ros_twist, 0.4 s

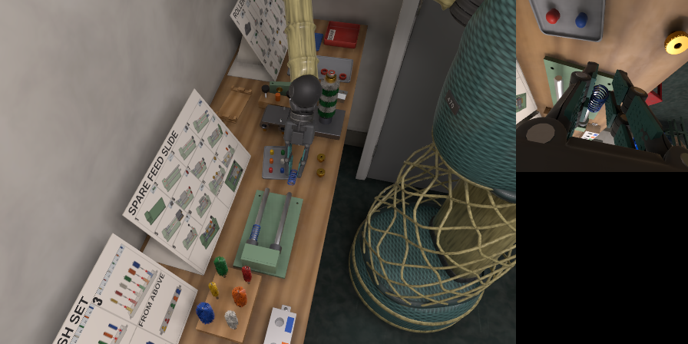R 559 -47 83, 17 44 -88, -93 36 0, 22. Base. Camera 694 617 1021, -2 -58 -82, -99 11 -5

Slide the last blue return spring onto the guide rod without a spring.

twist: {linear: {x: 0.005, y: 0.003, z: -0.081}, angular: {x: 0.01, y: 0.00, z: 0.00}}
gripper: {position: 0.001}
cmd_vel: {linear: {x: 0.000, y: 0.000}, angular: {z: 0.000}}
